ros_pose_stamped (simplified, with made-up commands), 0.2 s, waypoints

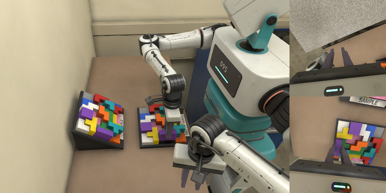R 331 28 74, 0 0 -100, -10 -99 0, 22. L 329 281 138, 0 0 -100, 94 -34 0, 31. Base. Camera 526 560 778, -13 -73 -67, -99 17 1
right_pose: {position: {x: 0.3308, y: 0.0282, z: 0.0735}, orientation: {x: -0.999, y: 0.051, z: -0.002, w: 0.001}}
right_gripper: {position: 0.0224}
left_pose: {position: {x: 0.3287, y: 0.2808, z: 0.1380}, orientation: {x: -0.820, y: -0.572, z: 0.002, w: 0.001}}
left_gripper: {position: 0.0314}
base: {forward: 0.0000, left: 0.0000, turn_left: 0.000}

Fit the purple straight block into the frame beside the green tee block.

right_pose: {position: {x: 0.3307, y: 0.0283, z: 0.0594}, orientation: {x: -0.998, y: 0.057, z: 0.002, w: 0.001}}
right_gripper: {position: 0.0143}
left_pose: {position: {x: 0.3287, y: 0.2809, z: 0.1380}, orientation: {x: -0.820, y: -0.572, z: 0.002, w: 0.001}}
base: {forward: 0.0001, left: 0.0000, turn_left: 0.000}
